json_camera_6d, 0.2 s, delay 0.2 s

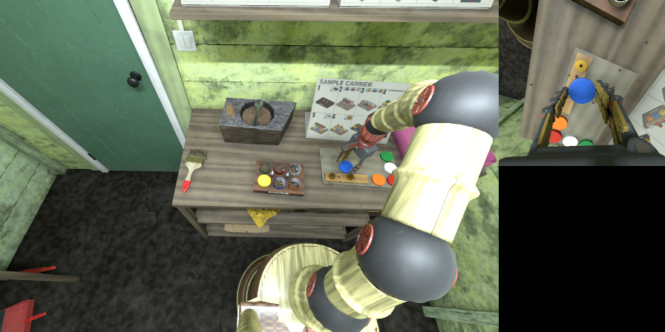R 433 -5 944, 1 50 87, -34 -81 47, 59. Base. Head 2 60. Camera 1719, 0 -50 -86
{"arm": {"position": [0.433, -0.005, 0.944], "rotation": [-0.939, 0.303, -0.165, -0.345, -0.813, 0.469], "gripper": 0.059}, "base": [0.000, 0.000, 0.000], "head": [0.030, 1.040]}

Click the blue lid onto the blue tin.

{"arm": {"position": [0.319, 0.011, 0.925], "rotation": [-0.986, 0.141, -0.086, -0.165, -0.854, 0.493], "gripper": 0.045}, "base": [0.000, 0.000, 0.000], "head": [0.030, 1.040]}
